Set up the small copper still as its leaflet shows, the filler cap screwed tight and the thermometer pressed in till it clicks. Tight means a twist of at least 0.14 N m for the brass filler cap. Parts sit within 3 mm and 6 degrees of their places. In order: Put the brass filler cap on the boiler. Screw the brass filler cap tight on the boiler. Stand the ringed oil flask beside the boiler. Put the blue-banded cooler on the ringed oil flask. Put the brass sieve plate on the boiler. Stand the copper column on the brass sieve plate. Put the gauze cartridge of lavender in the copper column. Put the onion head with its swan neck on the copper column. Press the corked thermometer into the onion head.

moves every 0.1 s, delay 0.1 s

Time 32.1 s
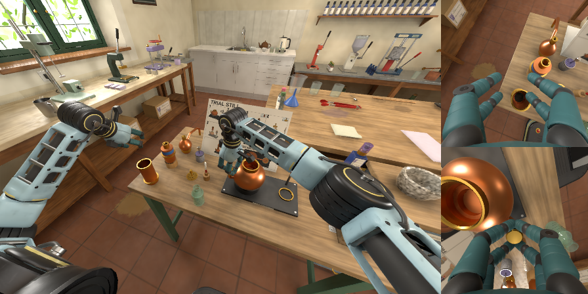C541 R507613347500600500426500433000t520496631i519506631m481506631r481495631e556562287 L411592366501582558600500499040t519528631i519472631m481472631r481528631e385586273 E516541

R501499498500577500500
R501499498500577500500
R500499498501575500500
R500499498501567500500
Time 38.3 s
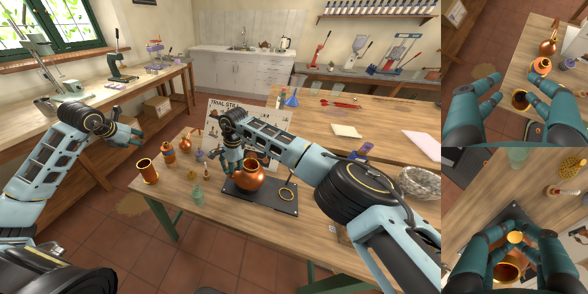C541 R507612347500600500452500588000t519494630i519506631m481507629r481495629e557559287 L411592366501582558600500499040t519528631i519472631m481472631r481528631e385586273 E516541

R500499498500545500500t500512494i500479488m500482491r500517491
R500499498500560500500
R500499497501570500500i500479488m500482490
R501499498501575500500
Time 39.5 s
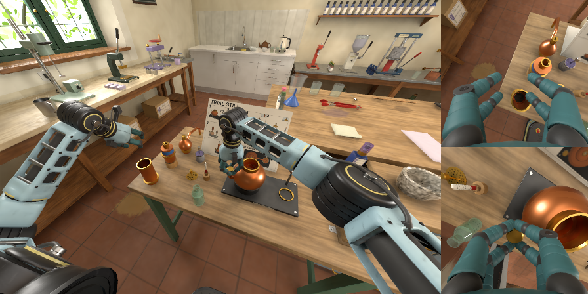C541 R507612347500600500600500497000t519495630i519506631m481506630r481495629e556561287 L411592366501582558600500499040t519528631i519472631m481472631r481528631e385586273 E516541

R501499497500578500500
R501499497500578500500
R501498497500578500500
R501498497501577500500
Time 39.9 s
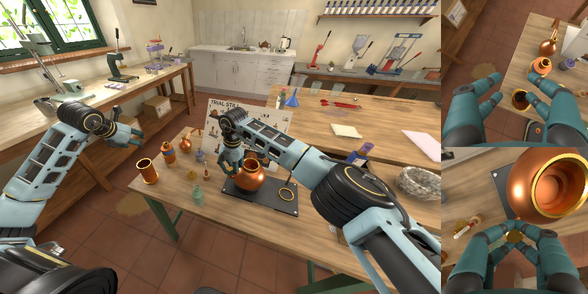C541 R507612347500600500573500431000t519495630i519505630m481506630r481495629e556561287 L411592365501582558600500499040t519528631i519472631m481472631r481528631e385586273 E516541

R501499497501577500500
R501499497501577500500
R501499497500578501500
R501499497500578501500
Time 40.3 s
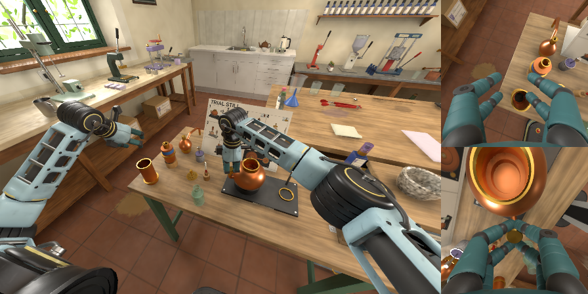C541 R507612347500600501500501400000t519495630i519505630m481506630r481495629e556562287 L411592366501582558600500499040t519528631i519472631m481472631r481528631e385586273 E516541

R501499497500578501500e495507500
R501498497500577500500
R501498497500577500500
R501499497500577500500
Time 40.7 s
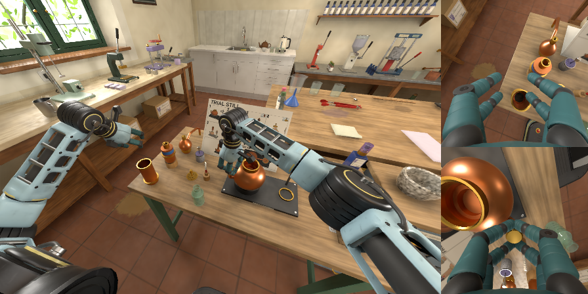C541 R507613347500600501426501432000t519495630i519505630m481506630r481495629e556563287 L411592366501582558600500499040t519528631i519472631m481472631r481528631e385586273 E516541

R501499497500578500500
R501498497500576501500
R500498497500567501500
R500498497500555501500
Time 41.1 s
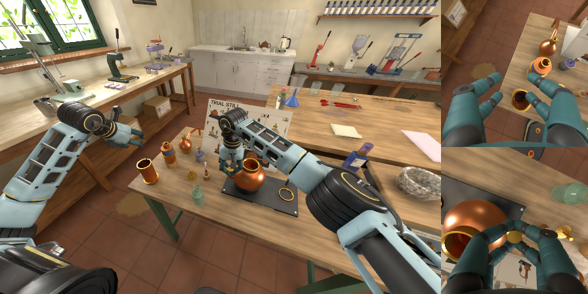C541 R508613347501600500400501508000t519495630i519505630m481506630r481495629e555565287 L411592365501582558600500499040t519528631i519472631m481472631r481528631e385586273 E516541

R500498497500536500500
R500498497500520500500
hold
hold
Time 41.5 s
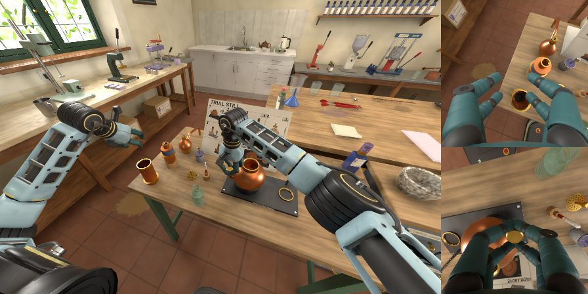C541 R507613347500600500415500553000t519495630i519505631m481506630r481495629e555565286 L411592365501582558600500499040t519528631i519472631m481472631r481528631e385586273 E516541

hold
hold
R501499498500500500500
hold
hold
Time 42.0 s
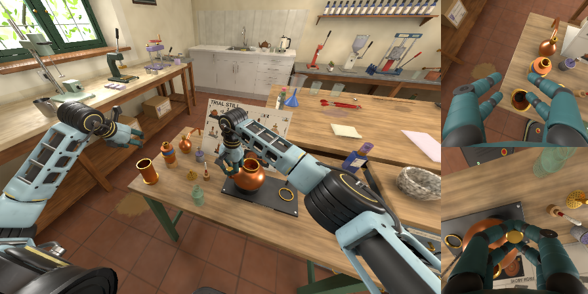C541 R507613347500600500417500555000t519495630i519505630m481506630r481495629e555566286 L411592366501582558600500499040t519528631i519472631m481472631r481528631e385586273 E516541

hold
R501499498500500500500
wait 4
Rt499510495i500483490m500485492r500514492
Rt499501498i500494496m500495497r500504497
Rt499492501i500507500m500507501r500492501
Rt499489502i500511501m500510502r500489502
Rt500489502i500513501m500511502r500487502
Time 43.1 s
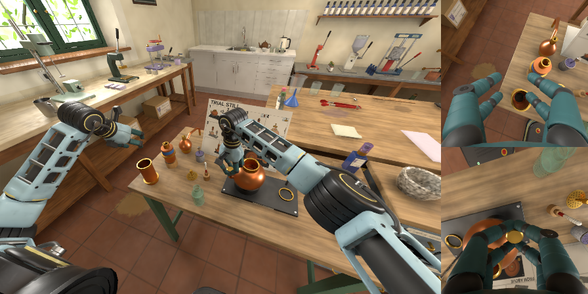C541 R507613347500600500417501556000t519493629i519506630m481507629r481494629e554565287 L411592366501582558600500499040t519528631i519472631m481472631r481528631e385586273 E516541

Rt500493501i500512501m500510501r500489502
Rt500498500i500505500m500504500r500495501
Ri500501500m500501500r500500501
R501499498501492500500i500498500m500499500r500502500
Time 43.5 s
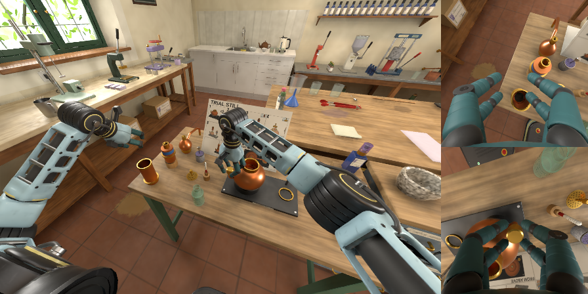C541 R508613347500600500417501556020t519483631i519519631m481518631r481481631e554565287 L411592366501582558600500499040t519528631i519472631m481472631r481528631e385586273 E516541

R500499497501479501500t500499500i500499500m500501500r500500499
R500499497501462501500t500491500i500507500m500508500r500492500
R500499497500446500500i500508500r500492500
R500499498500435500500t500493500r500493500
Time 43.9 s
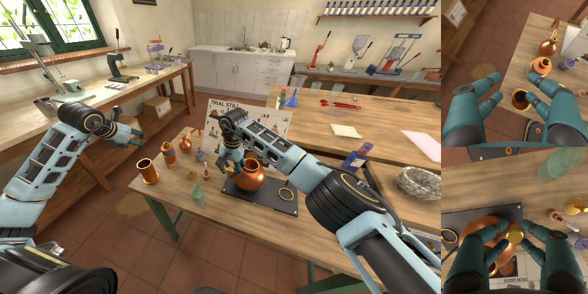C541 R507613347500600500409500541021t518481631i519518631m481519631r481481631e555565287 L411592366501582558600500499040t519528631i519472631m481472631r481528631e385586273 E516541

R501499498500429500500
R501499499500427500500
R501499499500426500500
R501499499500426500500
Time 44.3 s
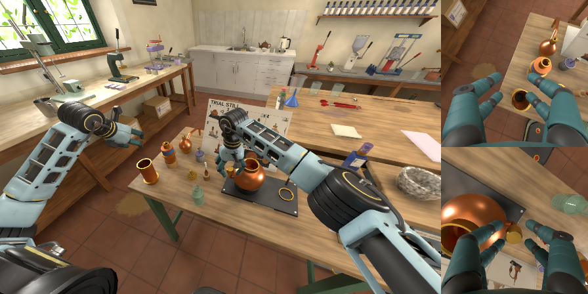C541 R507613347500600500404500472035t518474631i519525631m481526631r481475631e556564287 L411592366501582558600500499040t519528631i519472631m481472631r481528631e385586273 E516541

R501499498500425500500
R500499498501425500500
R498498498501425500500
R495498497501425500500
